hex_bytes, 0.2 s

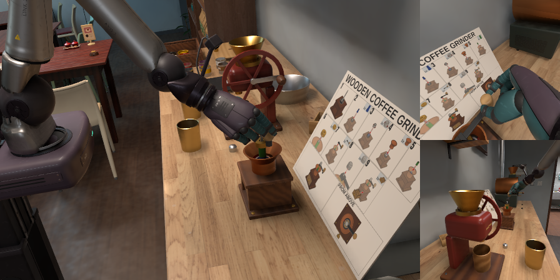R 70 402 782, 58 73 36, 52 0 -85, 10, tips 14 28 124, 15 62 126, 7 45 63, -10 43 56, -21 39 53. Base. Camera 1555, -6 47 88, 99 12 0

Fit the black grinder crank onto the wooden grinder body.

7D07F98447E67FE81CFFF800800800800800800800800800800800800800800800800800800
